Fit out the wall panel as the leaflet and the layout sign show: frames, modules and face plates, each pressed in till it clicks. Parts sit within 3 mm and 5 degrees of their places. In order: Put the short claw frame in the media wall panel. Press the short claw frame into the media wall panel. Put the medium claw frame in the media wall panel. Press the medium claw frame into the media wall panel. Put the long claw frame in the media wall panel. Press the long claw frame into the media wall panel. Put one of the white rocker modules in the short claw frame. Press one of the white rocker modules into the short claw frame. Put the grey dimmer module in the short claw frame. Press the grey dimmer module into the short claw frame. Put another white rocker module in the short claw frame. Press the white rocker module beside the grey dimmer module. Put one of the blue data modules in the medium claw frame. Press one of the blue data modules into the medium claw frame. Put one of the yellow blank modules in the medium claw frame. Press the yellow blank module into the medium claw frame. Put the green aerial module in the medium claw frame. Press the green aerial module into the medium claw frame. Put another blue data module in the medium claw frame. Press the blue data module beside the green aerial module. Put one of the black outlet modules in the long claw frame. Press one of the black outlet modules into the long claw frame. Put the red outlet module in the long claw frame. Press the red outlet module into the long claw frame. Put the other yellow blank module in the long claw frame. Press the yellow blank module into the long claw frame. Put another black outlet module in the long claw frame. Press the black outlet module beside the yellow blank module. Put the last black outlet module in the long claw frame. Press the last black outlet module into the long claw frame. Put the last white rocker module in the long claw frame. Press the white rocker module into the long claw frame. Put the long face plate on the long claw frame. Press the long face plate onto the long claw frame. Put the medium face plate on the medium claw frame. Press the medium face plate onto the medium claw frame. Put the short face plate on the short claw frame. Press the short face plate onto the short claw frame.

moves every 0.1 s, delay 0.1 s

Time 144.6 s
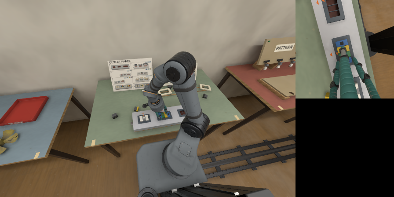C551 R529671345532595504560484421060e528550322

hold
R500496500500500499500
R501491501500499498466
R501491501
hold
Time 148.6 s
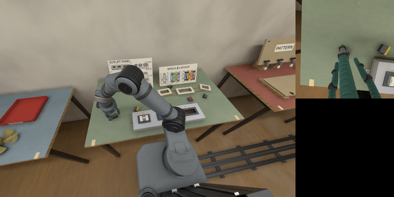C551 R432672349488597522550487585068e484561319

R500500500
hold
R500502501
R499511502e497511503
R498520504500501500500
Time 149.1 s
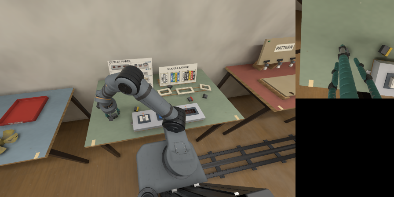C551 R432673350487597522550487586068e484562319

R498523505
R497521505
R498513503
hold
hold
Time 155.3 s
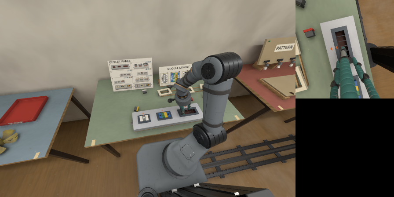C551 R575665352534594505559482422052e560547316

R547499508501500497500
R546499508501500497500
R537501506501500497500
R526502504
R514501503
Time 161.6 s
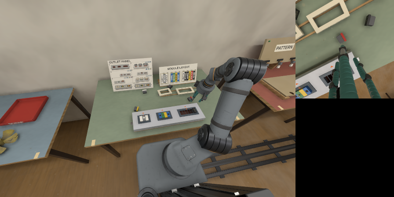C551 R603663378500599517587491549068e586554321

R498501516499457500500
R498501516498457499500
R499501515497457497500
R500502515497457496500
R501502514497458496500
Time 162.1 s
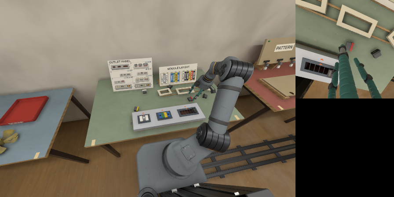C551 R602663387491599508524494597069e590562331

R502504514498458495500
R503507514499459495500
R502512512499460495500
R503515509500464495500e497514510
R502516505501474496500
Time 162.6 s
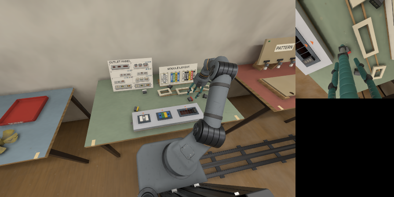C551 R603668394497600499449499586069e588570342

R502514500501484498500
R501509499501492499500
R500503500
hold
hold
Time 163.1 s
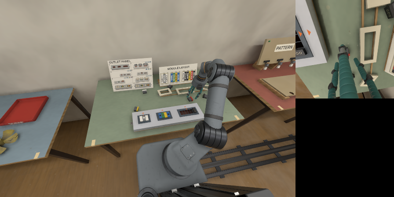C551 R604673395500600500431500573069e588574344

R500512500
R499523500
R499526500
R500522500
R500513500500500500500
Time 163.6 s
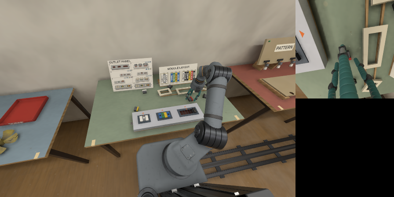C551 R604682395500600500432500573069e588577346

hold
hold
R500500500500500500482
hold
hold
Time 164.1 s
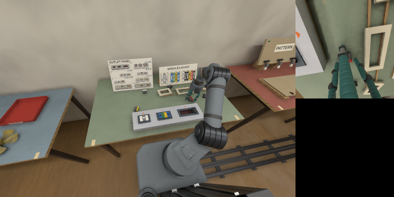C551 R604684395500600500432500573066e589579347

hold
hold
hold
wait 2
R500488500500503500500
R499477500500507500500
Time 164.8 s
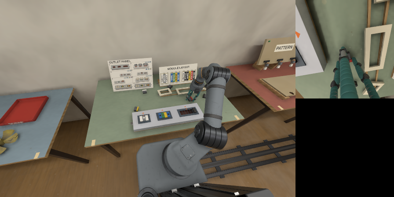C551 R604684395500600500432500573053e589579347

R496470499500517500500
R491468496500527500500
R486472492500532500500
R481477488500535500500
R480484486499537500500
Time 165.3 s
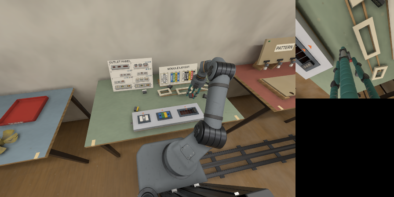C551 R600669393500600501463499593053e585569342

R480489485499538500500e490487486
R481493485499539500500
R482495484500539500500
R482497483500539500500
R483499483500539500500
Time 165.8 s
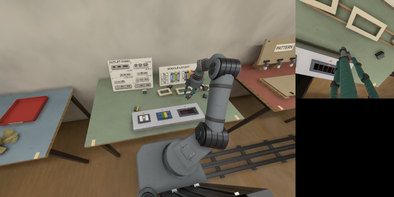C551 R589663385500600500535499594053e579560334

R484500483500539501500
R484500482500539501500
R484499481499539501500
R483499479499539500500
R483500479500539500500e494493484
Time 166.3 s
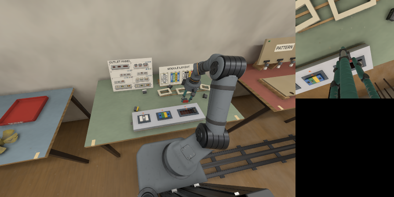C551 R580662375500600500589500546053e575555327

R483500478500539500500
R483500476500539501500
R480500475500539501500
R478500474500538500500
R478500473499536500500
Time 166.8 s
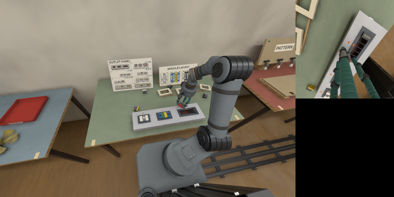C551 R570662363500600501597500474053e571550318

R478504473499534501500
R479509476500530501500
R486514483500522500500
R493515491499514500500
R498510497499507501500
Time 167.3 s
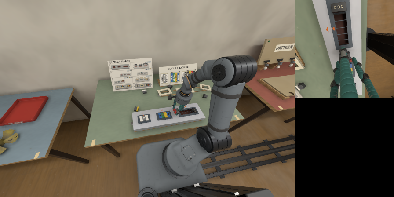C551 R559666350501600501567500425053e566547313

R500504500
hold
hold
R502506501
R505512502
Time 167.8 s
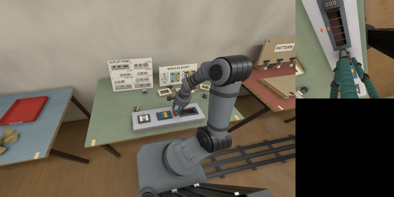C551 R559669349500600500562500421053e565548314

R507509502
R508502502500500499500
R508496501501500496500
R508492502502499492500
R510492502502500491500
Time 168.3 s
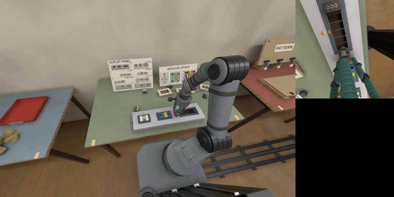C551 R562671350502600500562499422053e566549317

R511493502502500490500
R512494503502500490500
R513496503501500490500
R513498503501500490500
R512500503502500489500
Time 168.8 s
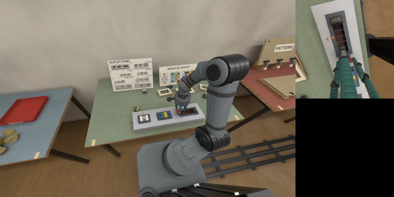C551 R566667351518598503562491422053e562547315

R511502502502500489500
R509503502502500490500
hold
R503503501500500497500
hold
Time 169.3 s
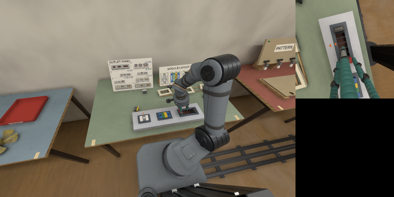C551 R570666352532594505560484421053e559548316

hold
R509498502500500499493
R517493503
R528494504
R536497505501499500500
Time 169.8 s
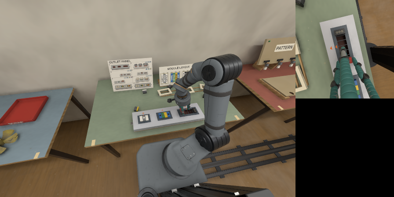C551 R574665352534594505559483421052e560548315

R541499507
R540500507501499499500
R530502505
R520502503
R510501502
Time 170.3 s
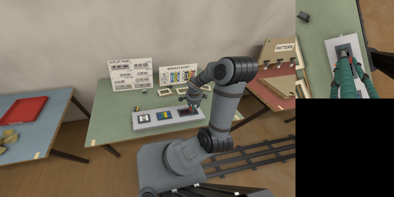C551 R593665355533594506560483422052e570549315

hold
hold
hold
hold
R499500500500500499500
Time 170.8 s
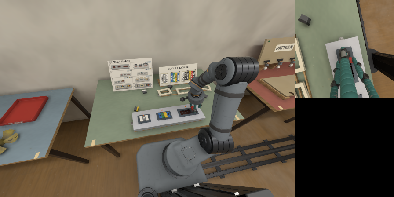C551 R596665355534594506560483422052e572549315

R499501501500501498500
R499502501
R499504501
R500505500
R500505499
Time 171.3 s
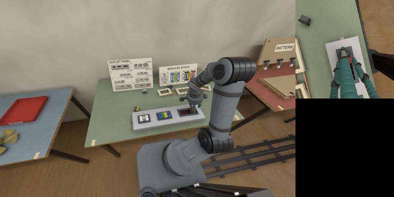C551 R596666356536593506559482421052e571550316

R499505499
R499506500
R499506500
R499506500e501505502
R499505500500500501500e502504499
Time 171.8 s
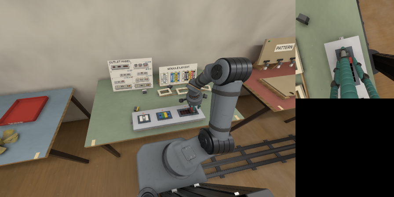C551 R596669355536593506559482422052e570551318

R499503500
hold
hold
R500500500500500500500
hold
hold
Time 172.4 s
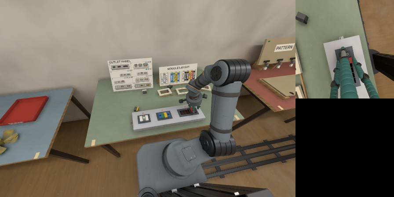C551 R596671356536593506560482422052e571553318

hold
hold
R500500500500500500510
R500500500500500500508
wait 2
R500497500
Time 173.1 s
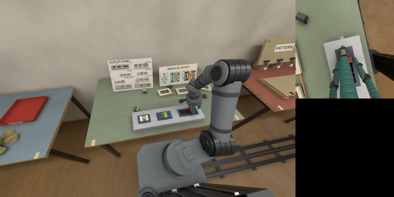C551 R596671356536593506560482422060e571553318

R500491500500501500500
R500491500500501500466
R500495500
hold
hold
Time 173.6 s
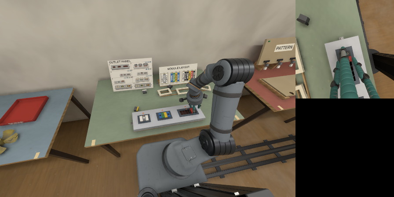C551 R596668356536593506559482421049e571551317

hold
hold
hold
hold
R500503500
R500508500
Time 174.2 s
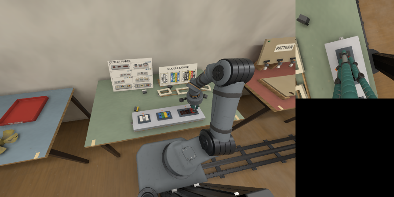C551 R596668355536593506559482421026e571551317

R500511500
R501511500
R501513500
hold
hold
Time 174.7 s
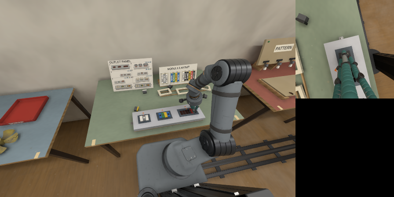C550 R596670356536593506559483421026e572553319

R502499501
R499487501499498501500
R483482502499491503500
R465486502498482505500
R454494505498476506500
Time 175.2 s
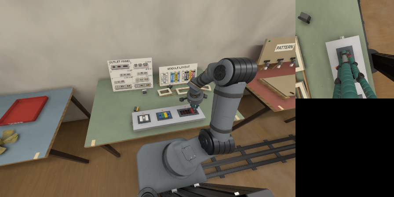C551 R593666356533594507564483425026e570549314

R451499507497473507483
R451501506496471506500
R453501505496470505500
R454501505496470504500
R453500506497468504500
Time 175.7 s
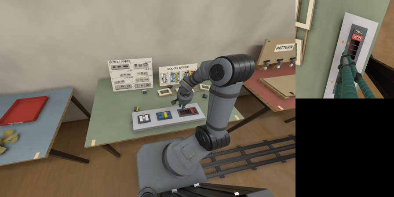C551 R568664359518597515593488467009e563546313

R454500505497468503500
R455500505498467502500
R455501505499467501500
R455501504499467501500
R456500504498467501500
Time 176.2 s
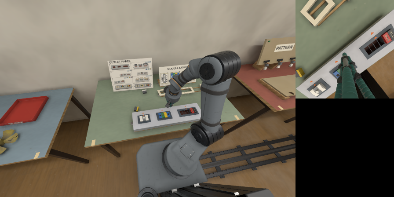C551 R543664362505598517596491527008e555546316

R456500504498466500500
R456501504497467500500
R456501504496468499500
R455500504496467499500
R455500503496467498500
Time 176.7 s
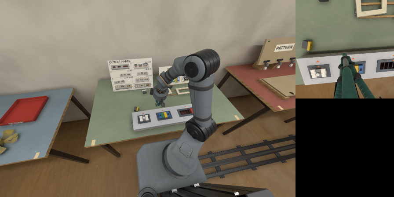C551 R519664365496599512562493579008e543548322

R455500503496468498500
R453501504497469498500
R452501504498470497500
R452501503499471497500
R454506503499474497500e464518511
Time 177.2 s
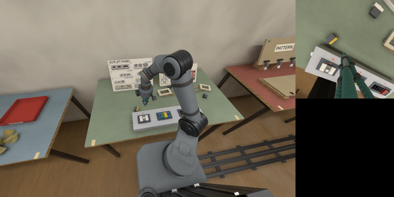C551 R493664367496600502506498600008e526553331

R460513503499478498500
R475518502500484499500
R489520501500490500500
R497513500
hold
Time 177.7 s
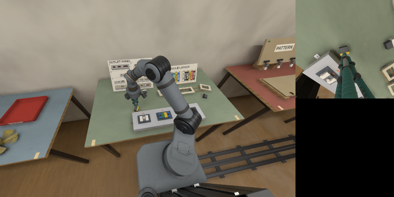C551 R476672368500600499470501595008e510562337

R501500500501500500500
hold
hold
R500508500
R500516500500501500500
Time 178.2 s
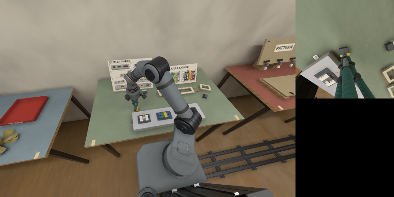C551 R476673368500600500469500595008e510562337

R499519500
R499517500
R500512500
R500507501
R499503508
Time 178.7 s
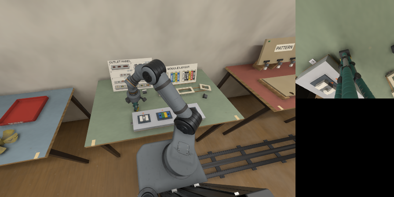C551 R476681368500600500470500595008e507567339

R497502514
R497502512
R499501505
R500495501
R501489501500500501540
